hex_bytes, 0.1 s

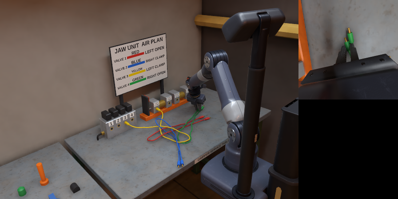R 264 849 1580, 20 94 27, 82 -1 -58, 14. Base. Camera 868, -3 43 90, 100 7 0

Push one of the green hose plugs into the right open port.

800800800800800800FFF800800800
